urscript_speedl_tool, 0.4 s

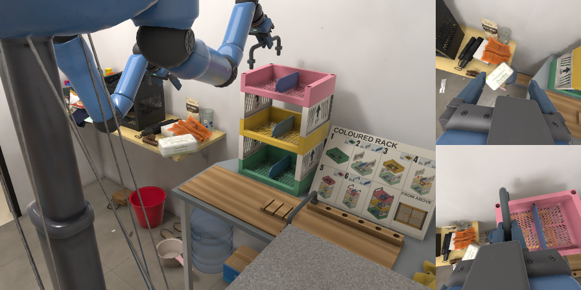R 193 263 1413, 42 75 51, 78 -1 -63, 17. L -214 453 1502, 35 77 54, 84 0 -54, 94. Base. Camera 1624, 0 45 89, 100 0 0

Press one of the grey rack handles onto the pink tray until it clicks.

speedl(in_tool([-0.004, -0.084, 0.074, -0.02, -0.22, 0.00]), a=5) # right
rq_move(255) # right
speedl(in_tool([0.000, 0.000, 0.000, 0.00, 0.00, 0.00]), a=5) # left
rq_move(0) # left
set_base([0.000, 0.000, 0.000])
